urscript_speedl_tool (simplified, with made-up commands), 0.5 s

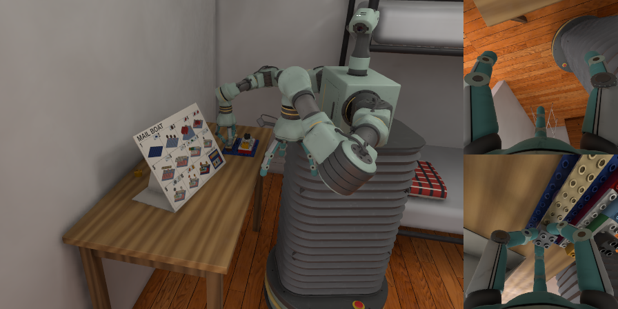R -8 662 1470, 6 100 -1, 97 -6 -21, 22, tips 0 -13 142, 20 8 145, -21 9 145. L 168 456 857, 0 100 0, -3 0 100, 142, tips 0 82 147, 71 -41 147, -71 -41 147. Base. Camera 714, 1 44 90, 100 -2 0

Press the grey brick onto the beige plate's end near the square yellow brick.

right: speedl(in_tool([-0.004, -0.002, -0.032, 0.00, 0.00, 0.00]), a=5)
right: rq_move(243)
right: set_thumb([0.000, 0.000, 0.000])
right: set_index([0.000, 0.000, 0.000])
right: set_middle([0.000, 0.000, 0.000])
left: speedl(in_tool([0.000, 0.000, 0.000, 0.00, 0.00, 0.00]), a=5)
left: rq_move(0)
left: set_thumb([0.000, 0.000, 0.000])
left: set_index([0.000, 0.000, 0.000])
left: set_middle([0.000, 0.000, 0.000])
set_base([0.000, 0.000, 0.000])
